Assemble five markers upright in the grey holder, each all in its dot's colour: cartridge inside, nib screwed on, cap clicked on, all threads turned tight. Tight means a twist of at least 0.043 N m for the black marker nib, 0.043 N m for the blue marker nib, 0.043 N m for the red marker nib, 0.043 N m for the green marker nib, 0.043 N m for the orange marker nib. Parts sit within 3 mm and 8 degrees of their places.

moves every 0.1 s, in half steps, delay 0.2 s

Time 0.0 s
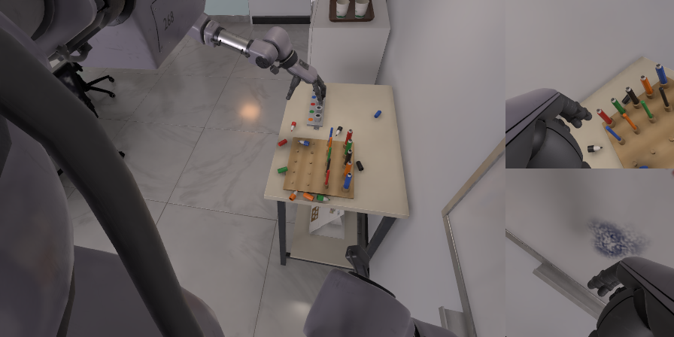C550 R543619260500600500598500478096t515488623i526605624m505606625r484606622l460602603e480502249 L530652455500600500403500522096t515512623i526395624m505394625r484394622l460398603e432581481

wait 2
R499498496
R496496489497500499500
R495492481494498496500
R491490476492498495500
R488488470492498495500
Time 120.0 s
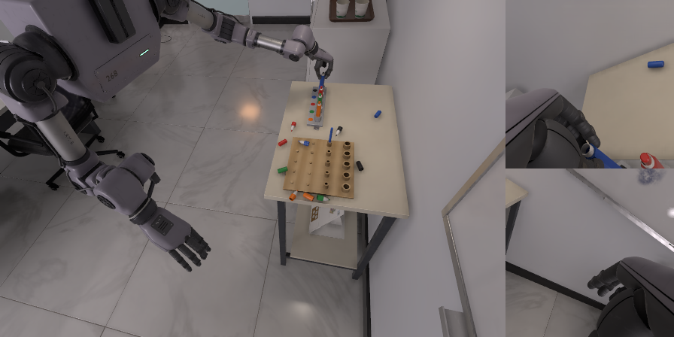C550 R440659323500600500589500454096t515488623i526605624m505606625r484606622l460602603e361649374 L561678529500600500404500471011t515466624i522440626m505442625r488457555l472460551e456618532

L500502500498500501500
L500504500495496498500
L501508502493494494500
L501512502494496496500
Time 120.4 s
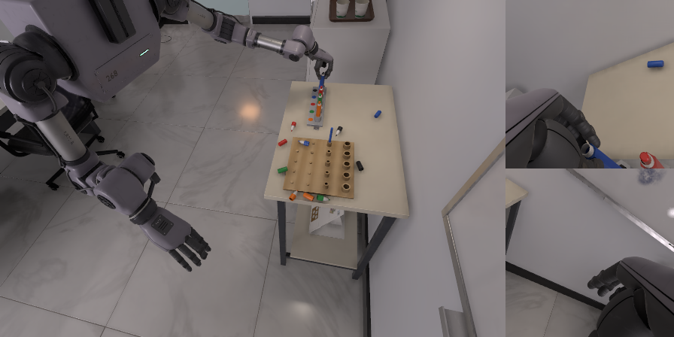C550 R441659323500600500589500454096t515488623i526605624m505606625r484606622l460602603e361649374 L561679529501600499405500470011t515466624i522440626m505442625r488457555l472460551e456618533

L500514500
L502512499
L500514500
L500528500
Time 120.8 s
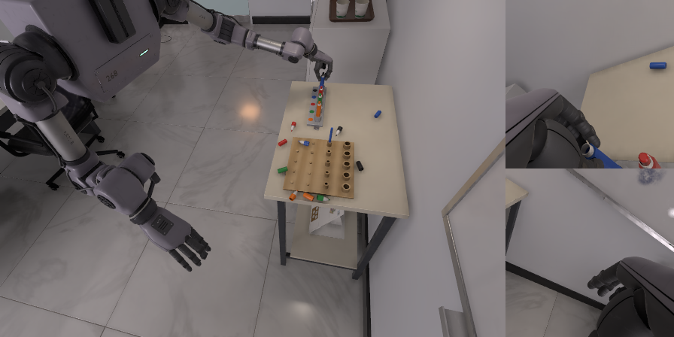C550 R441659323500600500589500454096t515488623i526605624m505606625r484606622l460602603e361649374 L561681529503600496405501468011t515466624i522440626m505442625r488457555l472460551e455619532

L500538500
L499532498
L500516500
L498506501
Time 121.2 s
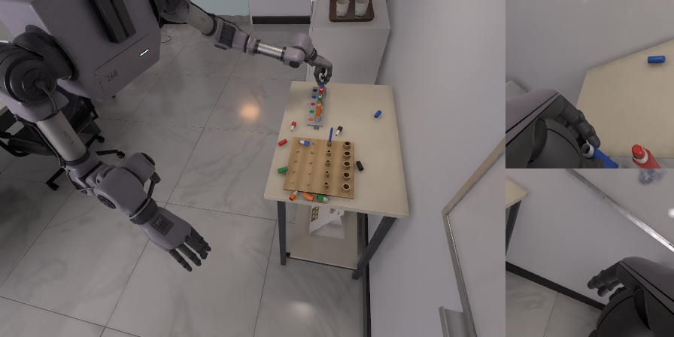C550 R440659323500600500589500454096t515488623i526605624m505606625r484606622l460602603e361649374 L561688528502600496405501468011t515466624i522440626m505442625r488457555l472460551e456623527

hold
hold
L500502500
Lt502491497i499507497m500503499
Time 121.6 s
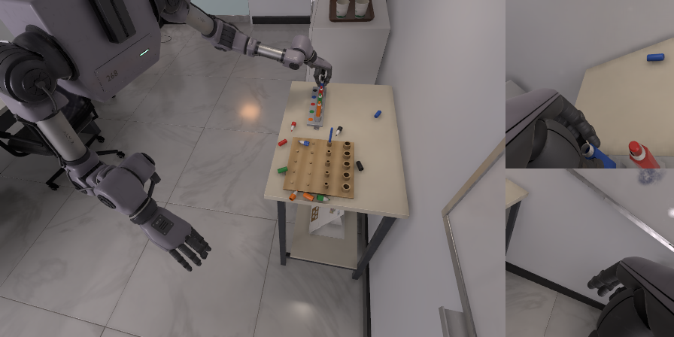C550 R441659323500600500589500454096t515488623i526605624m505606625r484606622l460602603e361649374 L561688529503600496405501468010t515466624i522440626m505442625r488457555l472460551e456623527

Lt501497499i500502499m500501500
L500500500500498500500t500501500i500499500m500499500
L500500500500496500500
L499500498500496500500i500499500m500499500
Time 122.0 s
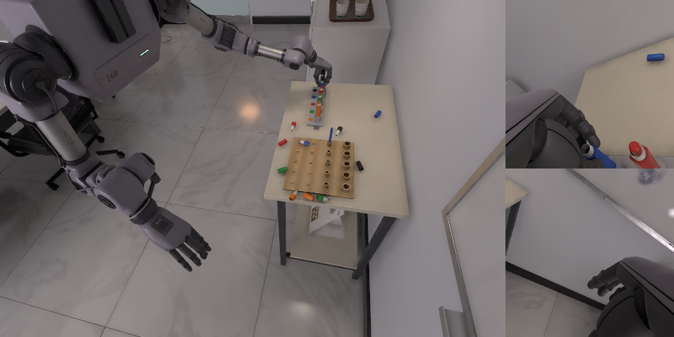C550 R441659323500600500589500454096t515488623i526605624m505606625r484606622l460602603e361649374 L561688529503600496405501468012t515467624i522440625m505442625r488457555l472460551e456623527

L500500500500496500500t500501500i500499500m500499500
L500496500t500503500i500497500m500496500
L500478500t500508500i501492500m500491500r500501503l500501502
L500458500i501493500r500501505l501502505
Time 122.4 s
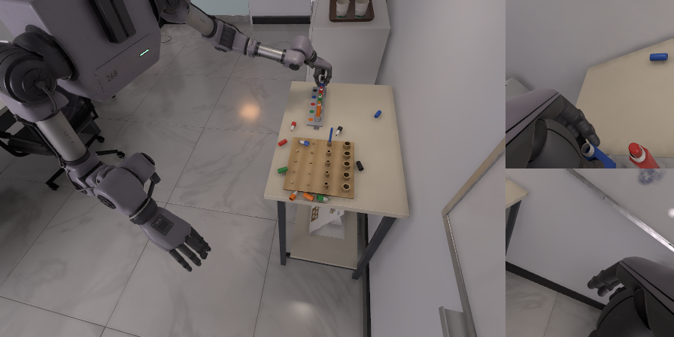C550 R440659323500600500589500454096t515488623i526605624m505606625r484606622l460602603e361649374 L561688529503600496406501465015t515469624i522438626m505440625r488457555l472460551e456624526

L500442494t500504500r500501505l501502507
L499438477500502500500i500499500r500501505
L498450441501506502500r500501505l500500504
L497468409501510502500r500501504
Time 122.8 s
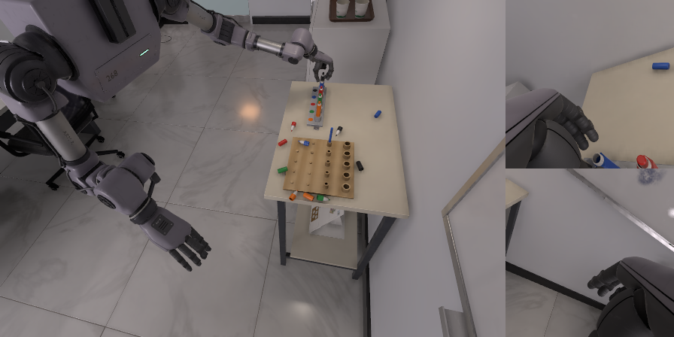C550 R441659323500600500589500454096t515488623i526605624m505606625r484606622l460602603e361649374 L561677527503600496406502466029t514475624i522431626m505432625r488458561l473463557e455618533

L497486381501514502500r500501503
L496496368503516501500r500501502
L495500360503516501500
L496502362501514502500
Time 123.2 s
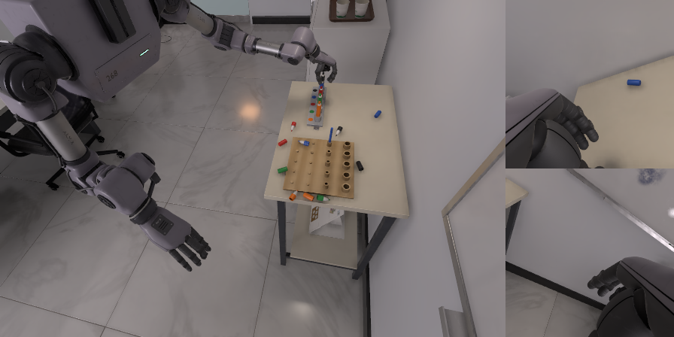C550 R440659323500600500589500454096t515488623i526605624m505606625r484606622l460602603e361649374 L560673504502600498403501474029t514475624i522431626m505432625r489459565l473462559e456627522

L495502367501514502500
L496500364501516502500
L494500363503516501500
L495502367503516501500
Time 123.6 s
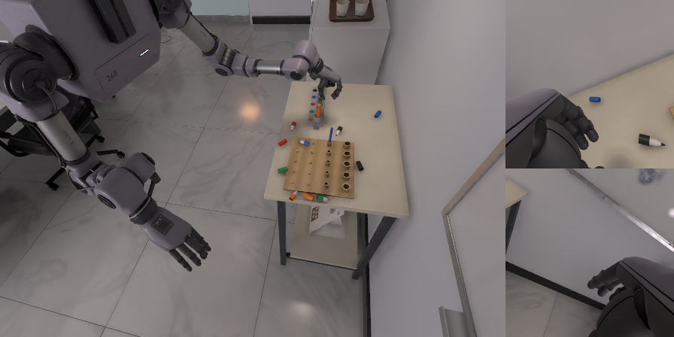C550 R441659323500600500589500454096t515488623i526605624m505606625r484606622l460602603e361649375 L559673476501600498401501485029t514475624i522431626m505432625r489460566l473462559e457639497

L495504384501514502500
L497508405500510500500
L499518442500506500500
L498528473
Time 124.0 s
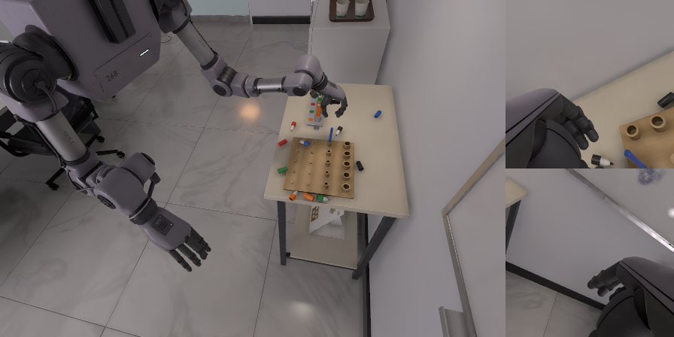C550 R441659323500600500589500454096t515488623i526605624m505606625r484606622l460602603e361649374 L558674451500600500400500494029t514475624i522431626m505432625r489460566l473462559e457643474

L500520494
hold
L500502500
hold
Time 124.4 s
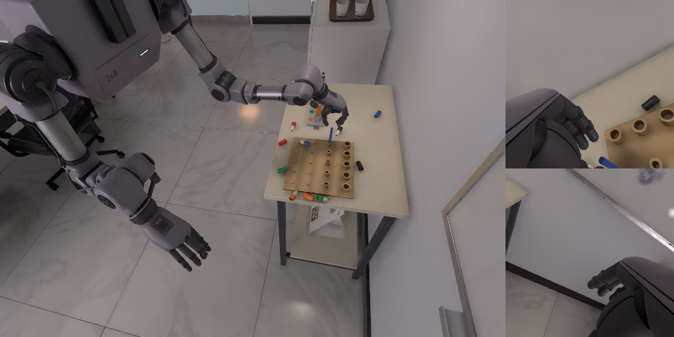C550 R440659323500600500589500454096t515488623i526605624m505606625r484606622l460602603e361649374 L557678447500600500400500496029t514475624i522431626m505432625r489460566l473462559e456643470

hold
hold
L498514501t501498500i500504499m500503500
L498530501t501496500i500505499m500504500
L496538501i500504500
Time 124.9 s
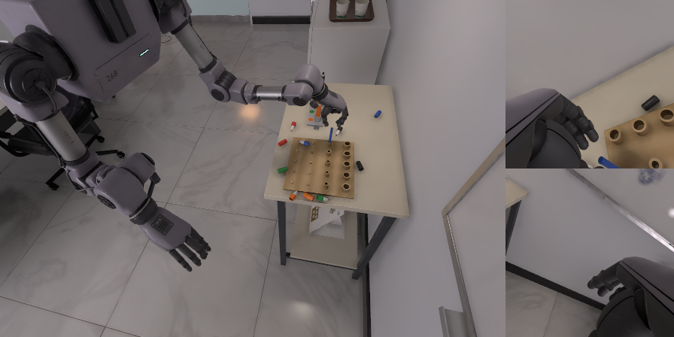C550 R441659323500600500589500454096t515488623i526605624m505606625r484606622l460602603e361649374 L557679447500600500400500496028t515475624i522432625m505432625r489460566l473462559e456643470

L500534500t500499500i500499500m500501500
L500522500t500495499i500502500m500502499r500500499l500500499
Lt500499500i500501500m500501500r500501500l500500501
Lt500498500r500501500l500500501
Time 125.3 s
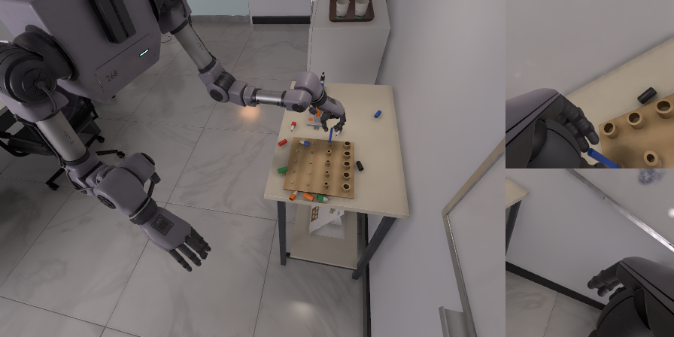C550 R440659323500600500589500454096t515488623i526605624m505606625r484606622l460602603e361649374 L557685448500600500400500496022t515472624i522434625m505435625r489460566l473462559e455644470

Lt500494499i500503499m500504499r500500498l500500499
Lt500500501i500501500m500501500r500499500l500501500
Lt500498501i500504501m500504501l500501500
Lt500499501i500502501m500503501l500500501
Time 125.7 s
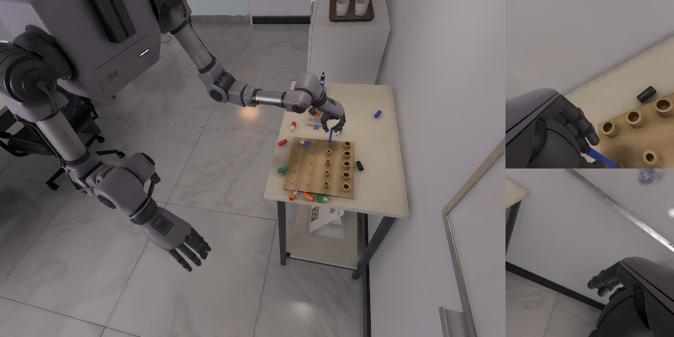C550 R441659323500600500589500454096t515488623i526605624m505606625r484606622l460602603e361649374 L557685448500600500400500496014t515467623i522438624m505438624r489460564l473462559e455644470

Lt500496500i500504500m500504500r500500501
Lt500495500i499506500m500506500
Lt500495500m500505500
Lt500496500i499506500m500505500
